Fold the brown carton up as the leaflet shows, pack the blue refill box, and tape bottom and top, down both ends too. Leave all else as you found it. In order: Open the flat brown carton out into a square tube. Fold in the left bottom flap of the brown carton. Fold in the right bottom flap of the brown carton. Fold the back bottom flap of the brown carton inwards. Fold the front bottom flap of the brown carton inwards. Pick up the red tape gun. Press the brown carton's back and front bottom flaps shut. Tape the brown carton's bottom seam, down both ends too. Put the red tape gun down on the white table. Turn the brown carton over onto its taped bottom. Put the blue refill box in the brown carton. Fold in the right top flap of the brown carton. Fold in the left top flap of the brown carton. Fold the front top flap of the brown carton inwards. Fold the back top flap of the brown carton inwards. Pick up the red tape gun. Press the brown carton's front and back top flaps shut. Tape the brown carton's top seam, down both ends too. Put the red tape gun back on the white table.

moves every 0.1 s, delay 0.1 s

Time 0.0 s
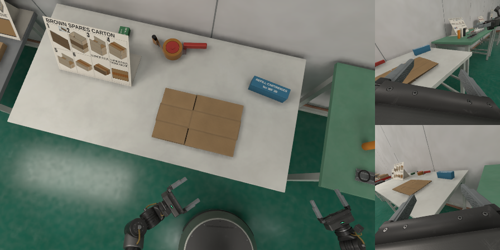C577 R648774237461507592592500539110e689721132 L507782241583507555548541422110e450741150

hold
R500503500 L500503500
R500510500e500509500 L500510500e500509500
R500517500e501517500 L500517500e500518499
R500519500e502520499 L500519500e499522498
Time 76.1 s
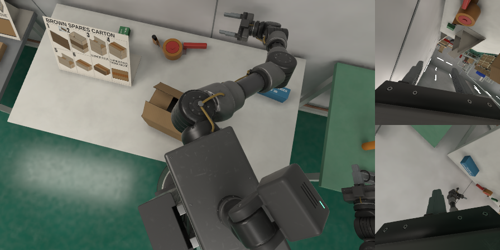C577 R658732266509529595434573484000e628715142 L537749427406522527478522405068e578693349

L480512508490494483500
L480511508490494482500
L481511508490495482500
L481511508491496482500
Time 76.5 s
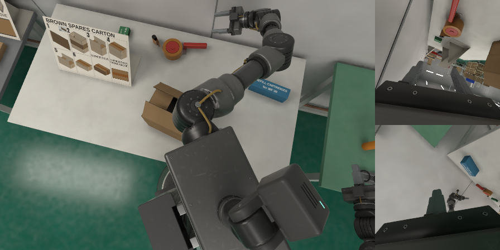C577 R658732266509528595434573484000e628715142 L528754430414550513491510401068e572682360

L483512508492497481500
L485511508493497481500
L486510508494498481500
L489510507495498482500
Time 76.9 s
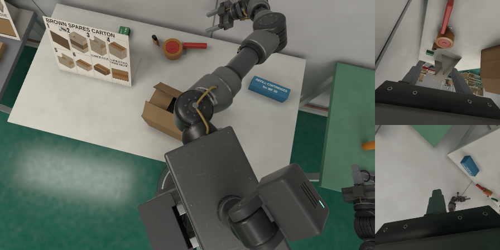C577 R658732266509529595434573484000e628715142 L522758433428569505496503400068e563674371

L494506504497499488500
L498502501
L501500500500500499500
hold
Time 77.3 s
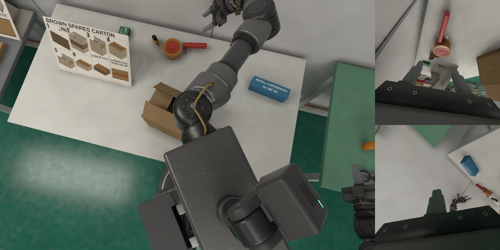C577 R657732266509529595434573484000e628715142 L519761435439579501497500400068e559671374

L500499500
hold
hold
L499500501
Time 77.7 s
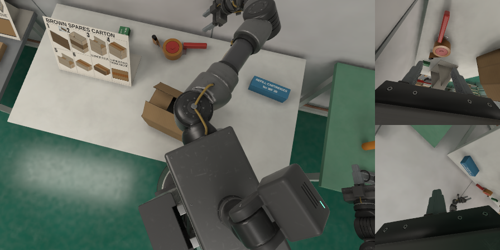C577 R657732266509529595434573484000e628715142 L519761435439579501498500400068e559670374

L499499501
hold
hold
hold
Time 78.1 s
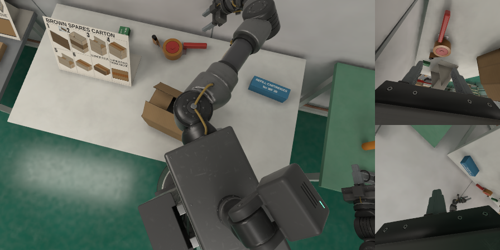C577 R658732266509529595434573484000e628715142 L519760435439579501498500400068e559670374

R499502500 L500502500
R500507500e500507500 L500507499e500505500
R500514500e500514500 L500514499e501512500
R500521500e500521500 L500521500e500520500
R500526500e499524500 L500526500e499526500
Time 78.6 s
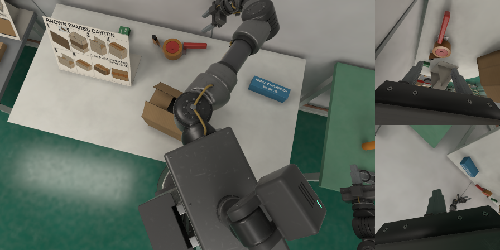C577 R657736266509529595434573484000e627720142 L519764435439579501498500400068e559675374

R500528500e498525500 L500528500e499527500
R500524500e499523500 L500524500e499524500
R500521500e500521500 L500521500e500521500
R500520500e500521500 L499520500e500520500
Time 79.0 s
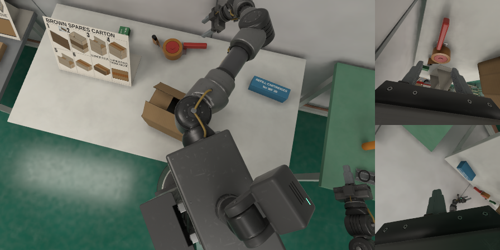C577 R657748266509529595434573484000e627730142 L519776435439579501498500400068e558686374

R500520500e500521500 L500520500e500520500
R500521500e500521500 L500521500e500521500
R500520500e500521500 L500520500e500521500
R500520500e500521500 L500521500e500521500
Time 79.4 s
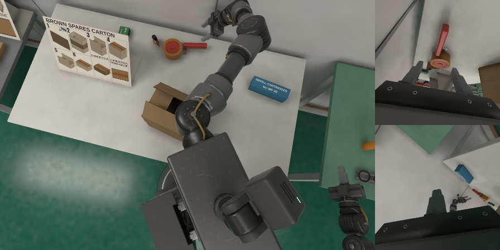C577 R657755266509529595434573484000e627739142 L519784435439579501498500400068e558694375

R500520500e500521500 L500520500e501520500
R500517500e502519499 L500517500e502518499
R500511499e502514499 L500510500e502512499
R500503499
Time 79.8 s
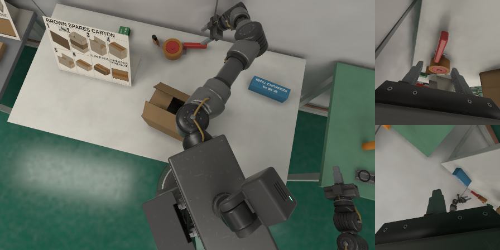C577 R658763266509528595434573484000e628746142 L519792435439579501498500400068e559701374

hold
hold
hold
hold
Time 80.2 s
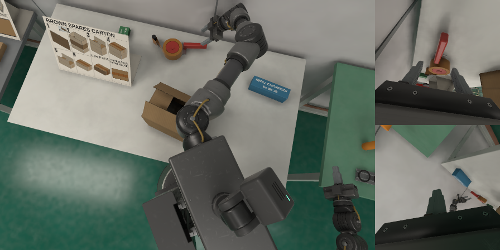C577 R657763266509528595434573484000e628747142 L519792435439579501498500400068e559701374

L491519500
L481536500
L477541500
L481537501
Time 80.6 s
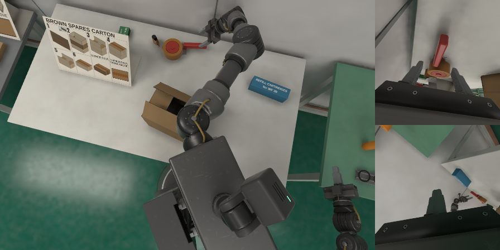C577 R658763266509529595434573484000e628747142 L515801435438579501498500400068e554710376

L485529500e484529502
L488523499501500500460e486527502
L492517499500500500460e488518501
L494513500500500500460
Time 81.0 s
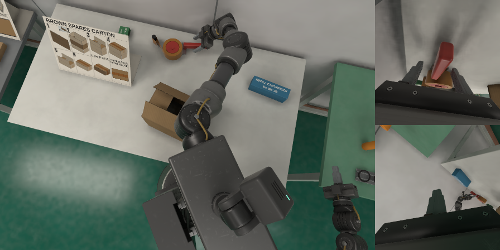C577 R658763266509529595434573484000e628747142 L508813435438579501498500400053e548721377

L496509500500500499460
L497505500500500500461
L499502500500500500500
hold
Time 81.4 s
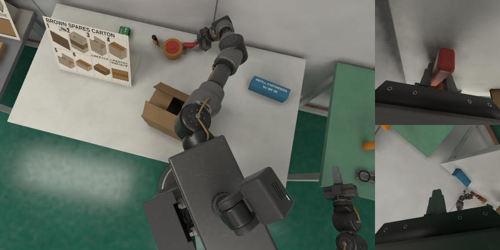C577 R657763266509529595434573484000e628747142 L507815435438579501498500400021e546723377

hold
hold
hold
L500489500
L500477500
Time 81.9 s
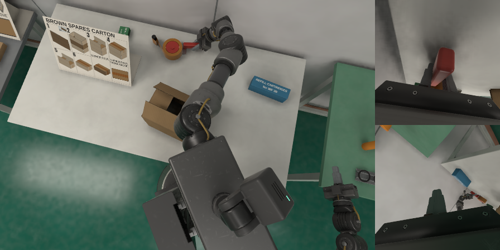C577 R657763266509529595434573484000e628747142 L507813435440580502498500400022e547721377

L499461500
L500453498
L500464498
hold
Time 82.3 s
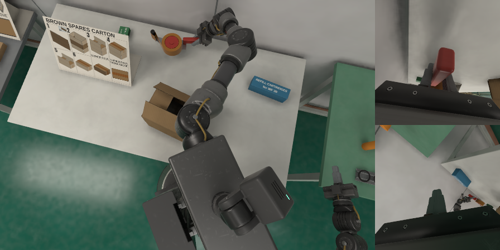C577 R658763266509528595434573484000e628747142 L507800435440580502498500400022e554710376

hold
hold
hold
L500497499
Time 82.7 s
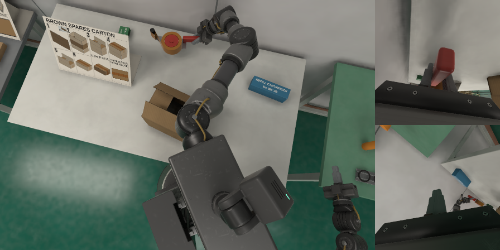C577 R657763266509529595434573484000e628747142 L507800435440580501498500400022e554710376

L500497499500500503500
L501497498
L502498498
hold
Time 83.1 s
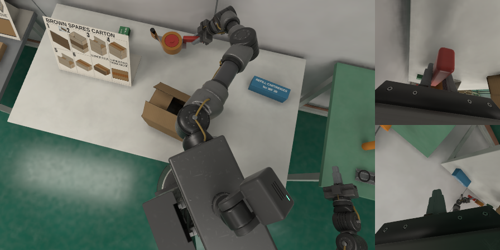C577 R657763266509529595434573484000e628747142 L508799435439579501498500400022e555710376

hold
R500500500 L501496499500500503500
R500500502499501497500 L506490498501501510500
R501500504498501493500 L512482497503502517500
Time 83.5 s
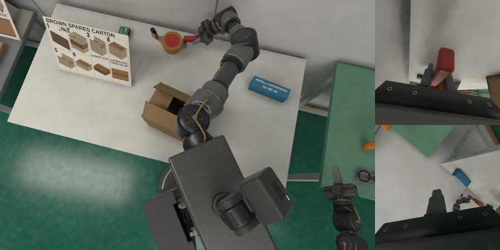C577 R657763267510529595435574484000e628747142 L508798434435576502498500400022e556710375

R502500506497501491500 L518477496505503520500
R503500506497501492500 L520475496506503520500
R501499506497502492500 L521474495506503520500
R500498506497502491500 L521474495507503520500
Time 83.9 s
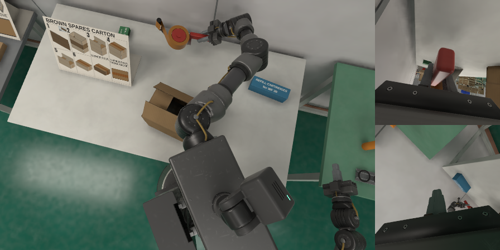C577 R658763270516532594445581482000e629747144 L517787433415552510492507401022e567715365

R500499506496502491500 L523473494507503520500
R501499505496502492500 L525472494508504520500
R501500505497501492500 L526470493508504519500
R501499506497501492500 L526469492508504519500
